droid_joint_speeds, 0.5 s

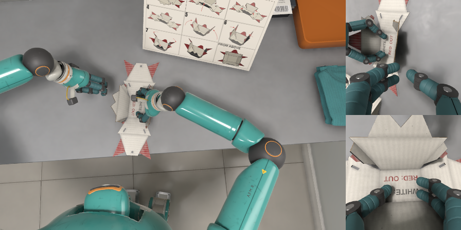R joints 70 47 -66 100 81 -55 61, 465 -10 841, 7 53 -84, 100 0 9, 40, tips 0 -27 145, 12 30 146, -12 30 145. L joints 91 63 -78 100 107 -62 -31, 484 116 937, 0 -40 -92, -12 91 -40, 10, tips 0 13 144, 12 -14 146, -12 -14 146. Torso joints 467. Base. Camera 242 -149 1772, 21 2 -98, 8 -100 0

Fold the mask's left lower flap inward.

[0.00, 0.00, 0.00, 0.01, -0.01, 0.00, 0.01, 0.66, 0.000, 0.000, 0.000, 0.000, 0.000, 0.000, 0.000, 0.000, 0.000, -0.02, -0.66, 0.01, -1.26, 0.49, -0.64, -0.26, 0.89, 0.000, 0.014, 0.005, 0.000, -0.008, 0.002, 0.000, -0.010, 0.004, 0.000, 0.000, 0.000, 0.000]
